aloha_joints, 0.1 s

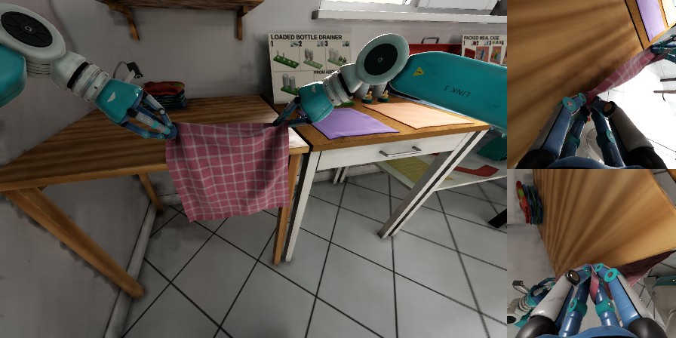R joints 34 42 -31 100 -117 53 33, 548 -165 832, 49 60 -64, -83 10 -54, 0, tips 0 -6 126, 7 0 125, 0 7 128, -6 0 128. L joints 43 20 -16 80 64 -84 140, 553 101 833, 15 -65 -74, 28 -69 67, 0, tips 0 6 126, 8 0 124, 0 -8 125, -6 0 128. Torso joints 391. Base. Head -11 37. Camera 160 -17 997, 78 -16 -60, -20 -98 0
[0.755, 0.349, -0.288, 1.399, 1.113, -1.458, 2.449, 0.00, 0.000, 0.006, 0.126, 0.008, 0.000, 0.124, 0.000, -0.008, 0.125, -0.006, 0.000, 0.128, 0.594, 0.734, -0.543, 1.747, -2.046, 0.927, 0.575, 0.00, 0.000, -0.006, 0.126, 0.007, 0.000, 0.125, 0.000, 0.007, 0.128, -0.006, 0.000, 0.128, 0.391, 0.000, 0.000, 0.000, -0.200, 0.649]

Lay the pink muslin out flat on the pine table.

[0.762, 0.346, -0.289, 1.385, 1.114, -1.460, 2.447, 0.00, 0.000, -0.015, 0.114, -0.013, 0.000, 0.109, 0.000, 0.018, 0.108, 0.023, 0.000, 0.110, 0.596, 0.733, -0.544, 1.742, -2.044, 0.928, 0.573, 0.00, 0.000, 0.015, 0.113, -0.018, 0.000, 0.108, 0.000, -0.024, 0.110, 0.025, 0.000, 0.109, 0.391, 0.028, 0.000, 0.000, -0.200, 0.649]
